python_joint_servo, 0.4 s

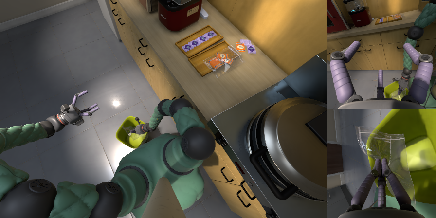R joints 23 108 26 45 111 33 12, 424 52 326, 38 65 -65, 58 -72 -38, 4. L joints 26 29 27 97 64 76 39, 478 110 918, 14 -99 -7, -95 -15 28, 102. Torso joints 149. Camera 24 -28 1595, 32 -19 -93, -51 -86 0
right.servo_j([0.399, 1.891, 0.453, 0.791, 1.940, 0.576, 0.206])
right.gripper.move(0.004)
left.servo_j([0.453, 0.514, 0.465, 1.702, 1.123, 1.326, 0.684])
left.gripper.move(0.102)
torso.move(0.149)

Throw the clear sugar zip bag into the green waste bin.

right.servo_j([0.396, 1.870, 0.474, 0.797, 1.952, 0.578, 0.195])
right.gripper.move(0.000)
left.servo_j([0.452, 0.509, 0.460, 1.707, 1.123, 1.327, 0.687])
torso.move(0.108)
